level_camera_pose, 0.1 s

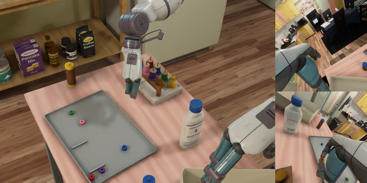R 1 899 960, -1 100 -1, -13 -1 -99, 5, tips 24 39 133, 27 74 135, 9 55 81. L 203 555 395, 0 100 0, 88 0 47, 119, tips 22 14 152, 30 -130 154, 6 -130 154. Base. Camera 1886, 1 68 73, 100 -2 0
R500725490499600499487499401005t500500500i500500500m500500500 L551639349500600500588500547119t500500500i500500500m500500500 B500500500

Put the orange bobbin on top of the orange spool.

R502720504499600500481499402000t501503499i500497499
